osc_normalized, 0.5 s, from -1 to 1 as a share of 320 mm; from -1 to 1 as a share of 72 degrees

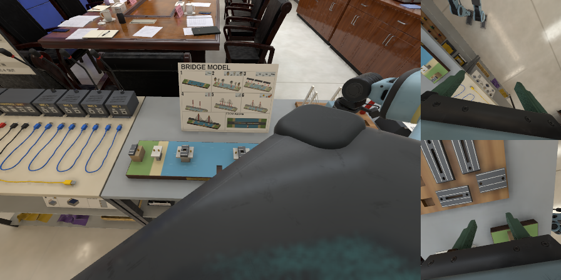R 180 -639 916, -1 1 -100, -76 65 1, 65. L 358 304 1181, 0 0 -100, 0 100 0, 110. Base. Head -38 51. Camera 124 -47 1392, 50 -39 -78, -61 -79 0

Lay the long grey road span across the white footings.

[-0.243, -0.354, -0.066, 0.000, -0.006, 0.000, -0.17, 0.000, 0.000, 0.000, 0.000, 0.000, 0.000, -1.00, 0.000, 0.000, 0.000, 0.000, 0.000]
